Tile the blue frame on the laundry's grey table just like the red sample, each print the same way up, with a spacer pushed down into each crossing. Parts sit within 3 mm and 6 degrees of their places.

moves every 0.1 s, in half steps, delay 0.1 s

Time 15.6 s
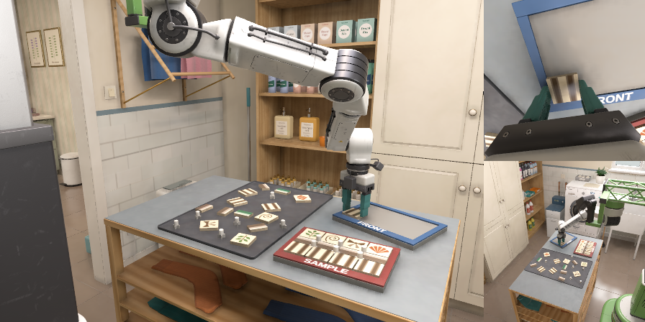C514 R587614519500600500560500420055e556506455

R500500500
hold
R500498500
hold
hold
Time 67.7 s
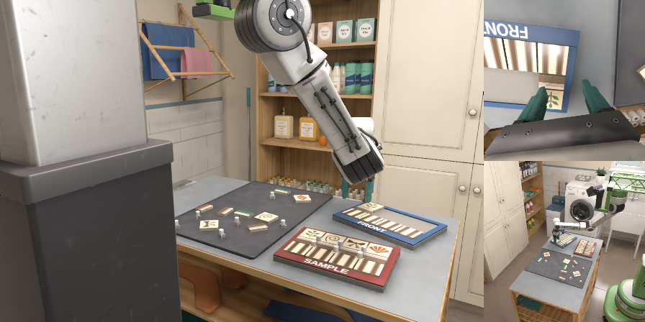C514 R585607531500600500412500547067e562555447

R366502479499422502500e466530469
R363502479499422502500e465526476
R364500478500422500500e469520482
R366500479498422499500e474516488
R368500479497424500500e481512498
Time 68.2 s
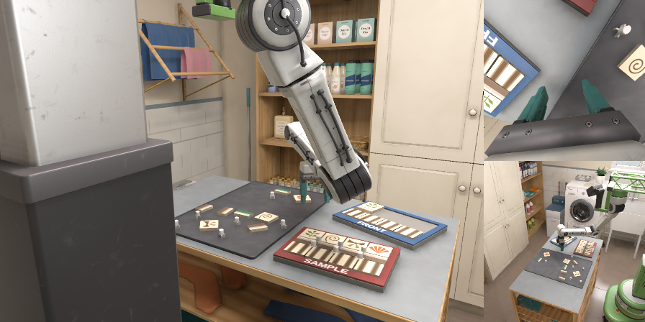C514 R550607526500600500403500478067e553562441

R374502481499428502500e488506503
R389504481499436502500e491502508
R406508485500446500500e493498512
R436516489500464500500
R462524494499480502500
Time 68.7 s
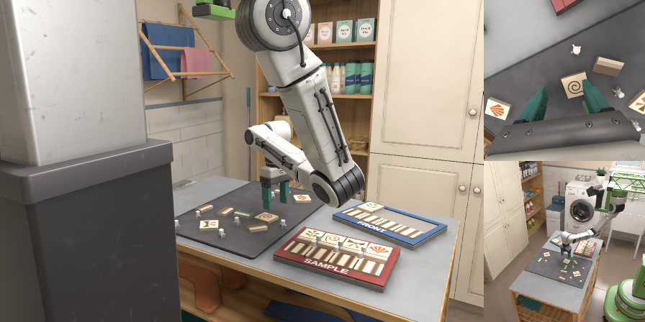C514 R520608521501600500431500428067e551562443

R482518497
hold
hold
hold
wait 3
R499514502501500498500
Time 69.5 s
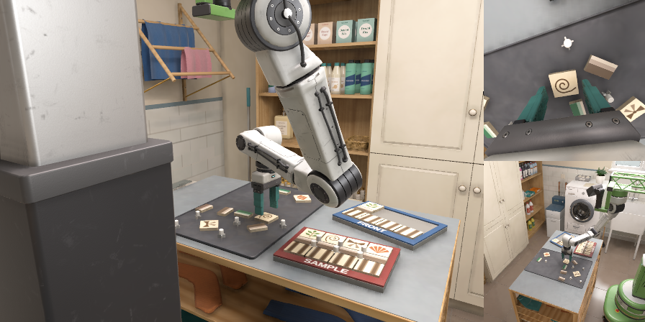C514 R517611521500600499435499424067e550563443

R499528502
R499530502
R500520500
R498510499
hold
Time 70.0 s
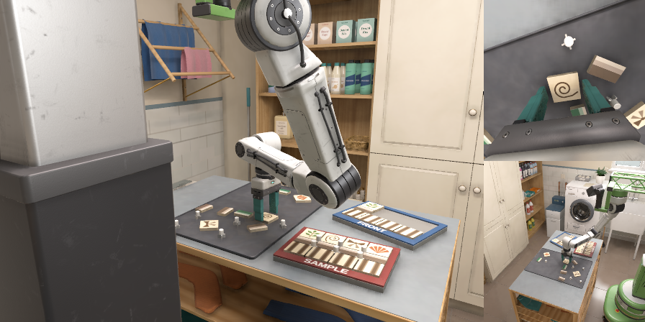C514 R517617521501600500435500424067e549563443

R500500500
R500500500502500501483
hold
hold
hold
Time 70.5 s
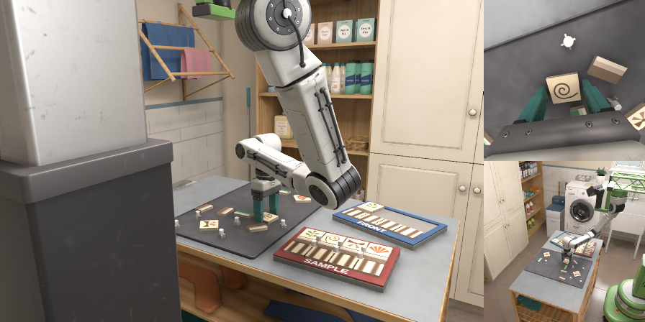C514 R517617521500600501435500424067e549563442

hold
hold
hold
hold
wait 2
R500480500
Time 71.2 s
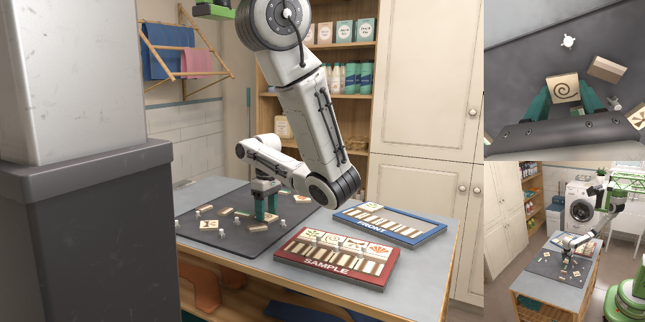C514 R517617521500600501435500424055e549563442

R503460500
R520450500500502500500
R543454500500504500500
R579468502500506500500
R606484502498508499500
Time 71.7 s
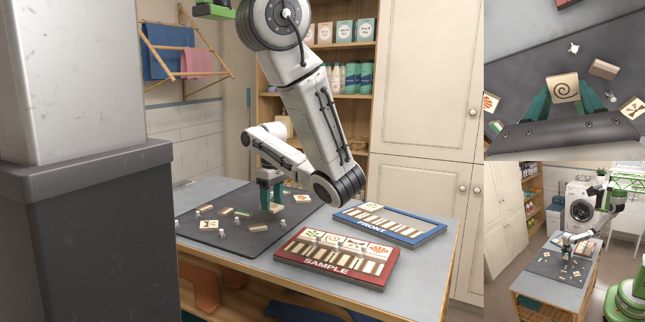C514 R526607521500600501433501426055e553562441

R623494503497508500500
R629498502500508500500e552476481
R632500501500508500500
R630498503500508500500
R629498502500508500500
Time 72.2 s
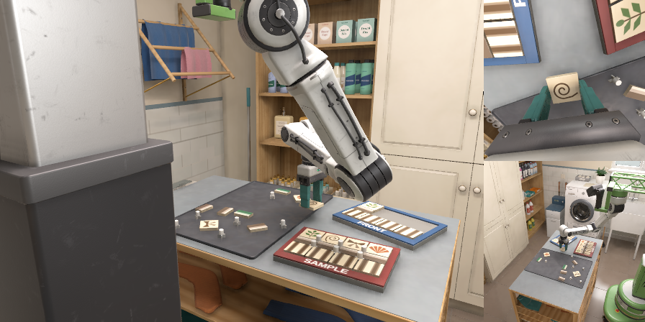C514 R559607521500600500428500431055e566555437

R630498503501508498500
R630498503501508498500
R629498502501508498500e545460506
R624498501501508498500
R619500502500506500500
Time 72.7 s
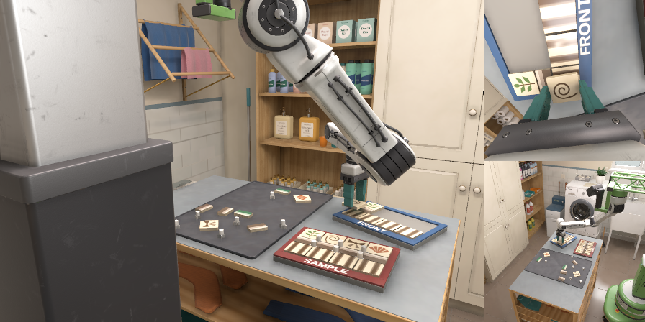C514 R594606521500600500423500436055e577546437

R604502501500506500500
R589506502501506498500
R560514500
R536522499
R514516501
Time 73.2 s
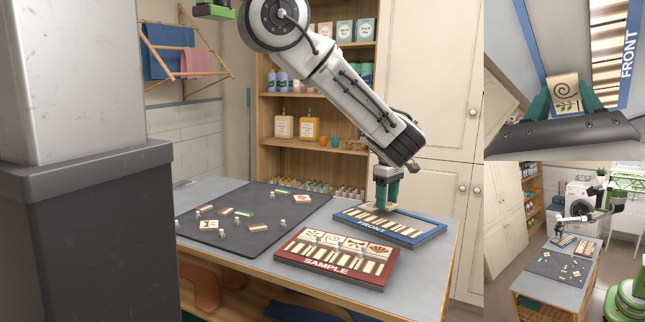C514 R614610521500600500421500439055e581540443

R504506501
hold
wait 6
R500500500
R500504500500502500500
R497508500
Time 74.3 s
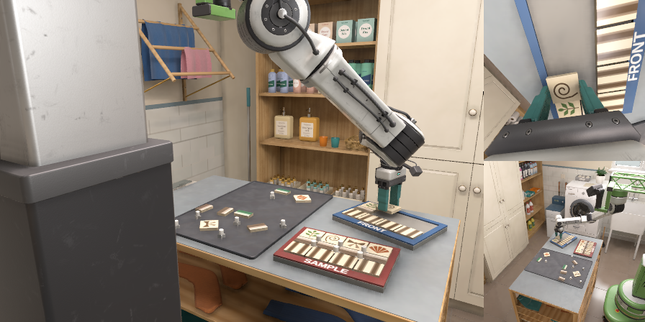C514 R614611522500600500421501439055e581540443

R497508500
R500508500
R500508500
R500508500
R502506501
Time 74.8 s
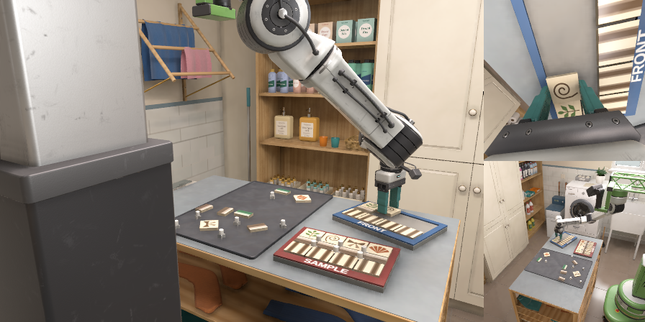C514 R614613522500600500420501440055e580541444

R502504501499500502510
R500502500499500502506
R500500500500500500500
hold
hold
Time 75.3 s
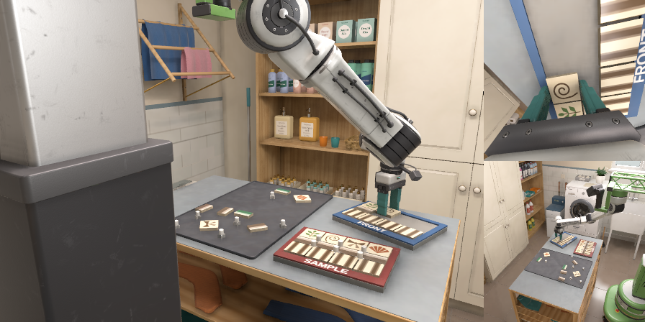C514 R614614522500600500420500440063e580540445

hold
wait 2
R500488500
R496476499500498500506
R475466496500486500500e511498478
R449466494500470500500e507504468
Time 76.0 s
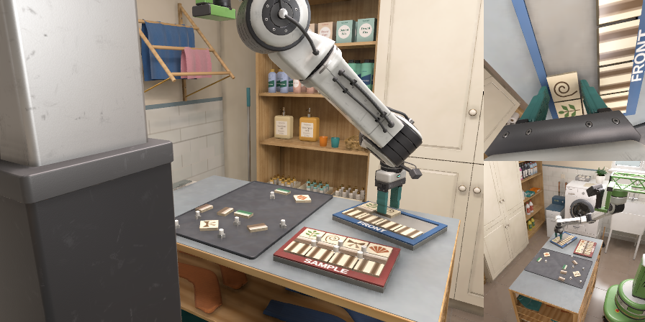C514 R614611522500600500421500439061e581540442

R416476489500454500500e496516462
R388490489500442500500e488522463
R372500487499434502500
R368500486499432502500
R366500485499432502500
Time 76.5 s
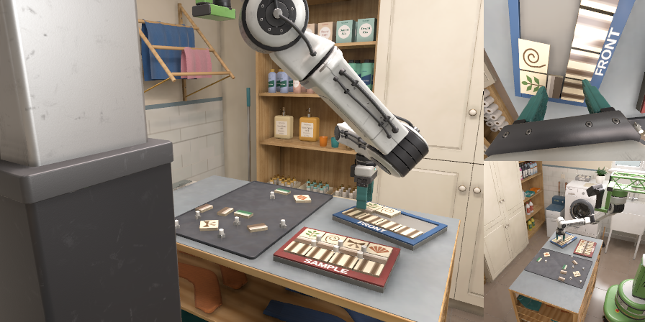C514 R588607519500600500459500409067e579545433

R365500486500432500500
R366500485500432500500
R368500486499432502500e499500514
R368500486499432502500e500496527
R367500487499432502500
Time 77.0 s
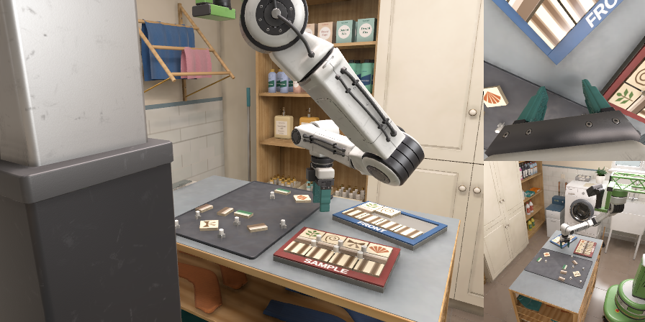C514 R552607516500600500520500402067e577547435

R368500486500434500500
R368500486500434500500
R366500485499432502500
R368500486499432502500
R368500486500432500500
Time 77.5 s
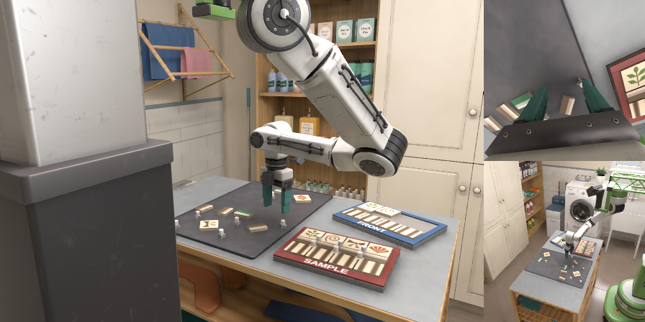C514 R517607513500600500574500433067e572546450

R368498486502434501500
R371498485502436501500
R377500487499438502500
R391502488499444502500
R412506491500454500500
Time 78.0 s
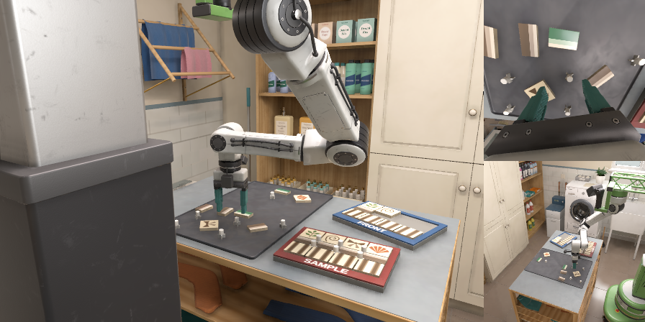C514 R483607510500600500599500486067e557545472

R439516494502470501500
R462524497502484501500
R484518498
R496506499499498502500
hold
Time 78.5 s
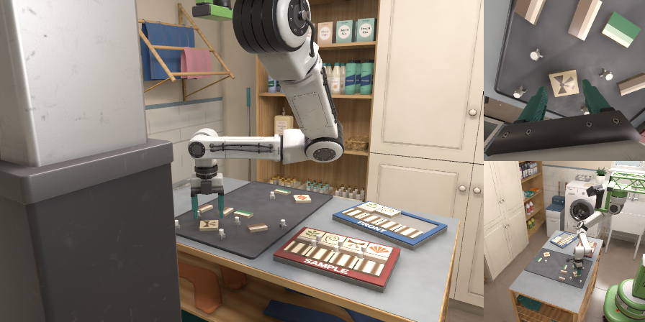C514 R471611509500600500600500506067e550546477

R500500500500500500500
R500500500
hold
hold
R501514498e497510490
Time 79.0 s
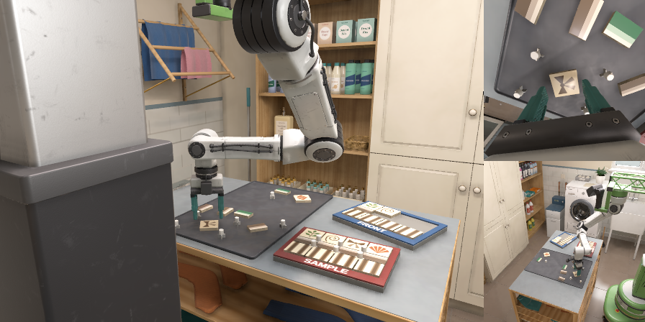C514 R471611509500600500600500506067e550546477

R503528500
R501530498
R500522500
hold
R500502500
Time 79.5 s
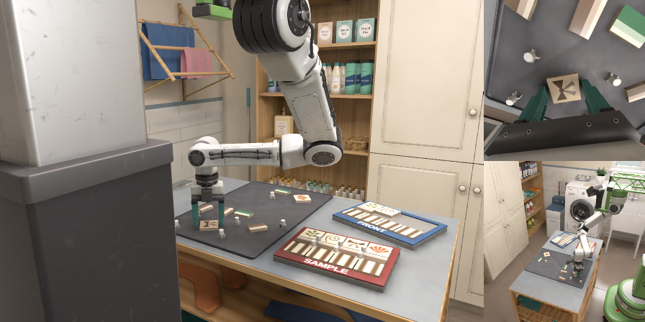C514 R472617509500600500600500506067e549548475

hold
R501500498502500501483
hold
R500498500500500500500
hold
R500500500
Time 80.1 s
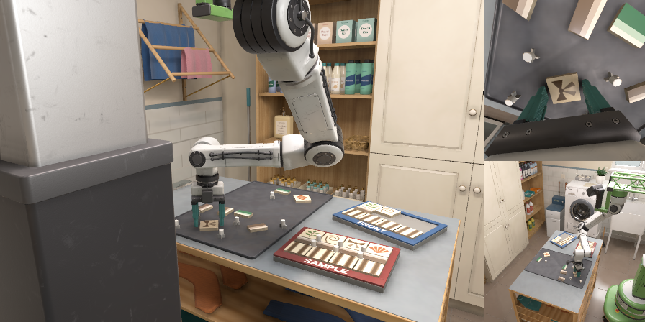C514 R472617508500600500600500506063e550548474

hold
hold
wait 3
R500480500
R503462500500502500500
R519450502500514500500
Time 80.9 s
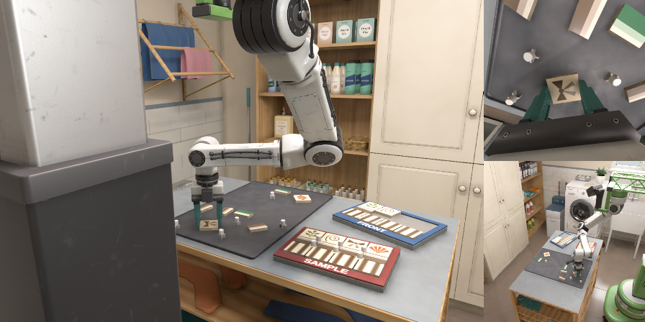C514 R472615508500600500600500506055e551547475

R542452501500528500500
R574466501500542500500
R604484501500552500500
R623496503498558499500
R628498503498560499500
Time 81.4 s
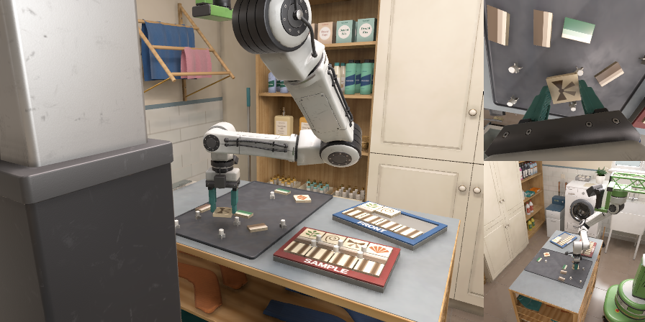C514 R490606509499600501596501472055e565546461

R629500502500562500500
R629500502500562500500
R630500503498562499500e535500416
R630498503498562499500
R629500502500562500500
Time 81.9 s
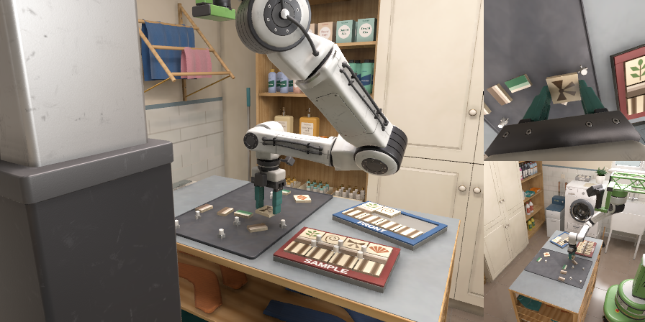C514 R524606509500600500565500424055e577546439

R629500502501562498500
R630498503500562497500
R629498505498560499500
R628500503500560500500
R629500502500562500500
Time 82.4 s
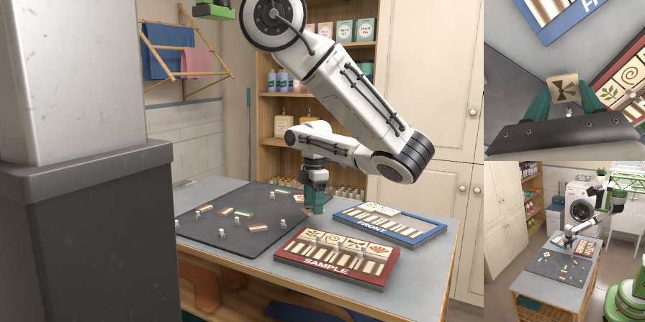C514 R559606509500600500514500401055e580545426

R629498502501562498500
R630498503501562498500
R628498503500560500500
R628498503500560500500
R625498504500560497500
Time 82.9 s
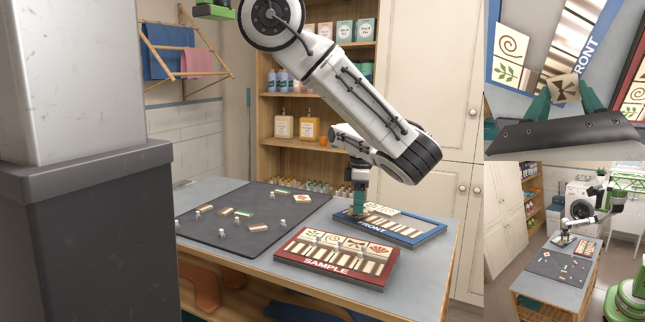C514 R593606509499600500459500409055e582543425

R619500502500556497500
R604502501501550498500
R586506502501542498500
R559514502500526497500
R536522502500514497500
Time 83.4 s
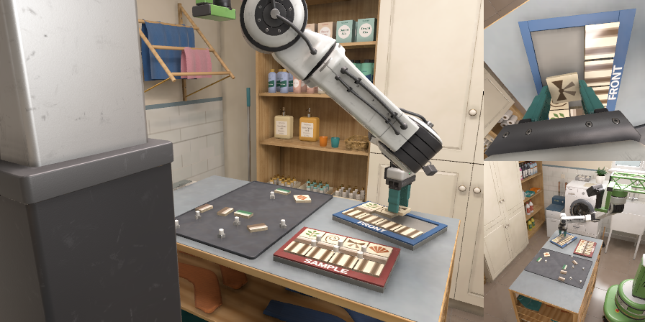C514 R620608509500600500423500437055e584539433

R514516501
hold
hold
R500500500
hold
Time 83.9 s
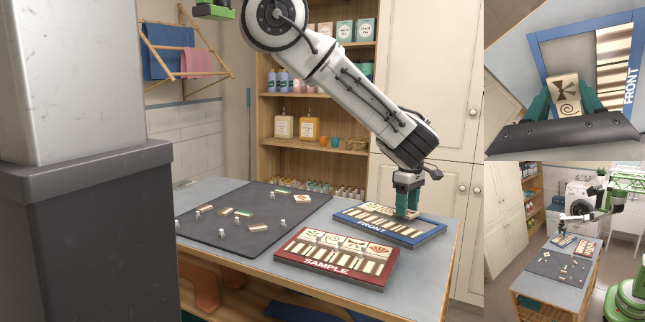C514 R623610510501600500420500440055e584539434

hold
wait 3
R500500500
R500504500502500501500
R500506500
R498508499
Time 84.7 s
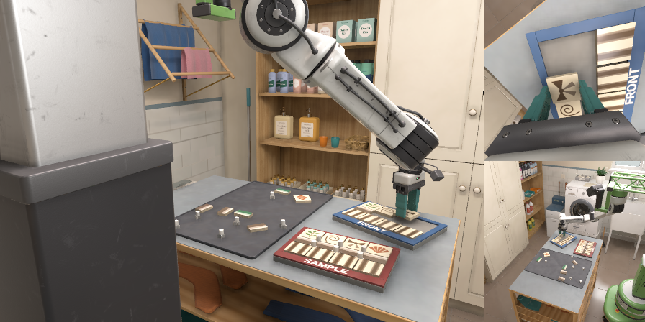C514 R624611510500600500420500440055e584539434

R499508502
R500508500
R500508500
R500506500
R502504501500500500510
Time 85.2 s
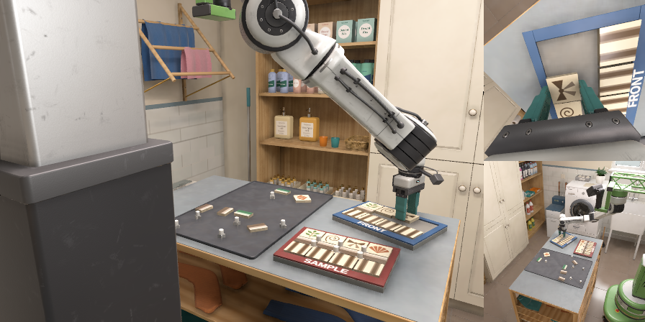C514 R623614510500600500420500440055e583540435

R502502501500500500506
hold
hold
hold
hold
hold
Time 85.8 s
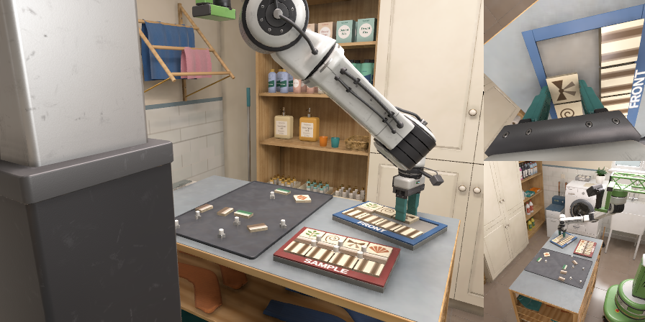C514 R624614510500600500420500440061e583540436

hold
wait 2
R500488500
R496476502500502500506
R479466514500506500500e506494499
R457466530500512500500e501496508
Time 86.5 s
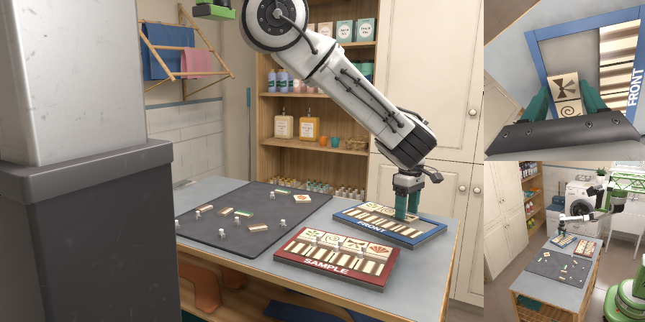C514 R623611510500600500420500441061e584539435

R427478553500518500500
R405492569499522502500
R394498578499524502500
R391498581500526500500
R389500581500528500500e466510562
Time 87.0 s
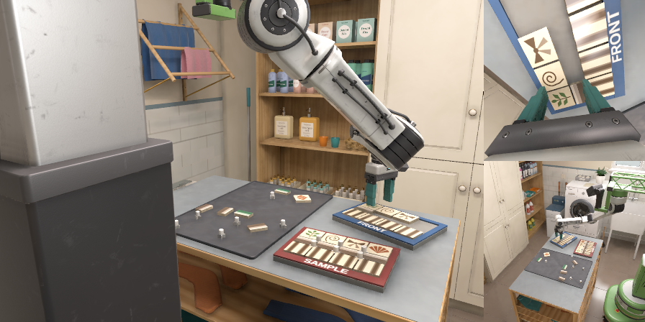C514 R601607527500600500410500456067e577543446

R390500580500528500500e465504566
R393498579500526500500e460500570
R391500581502526501500e455498574
R393500579502526501500e452494574
R398500576501524498500e449488574
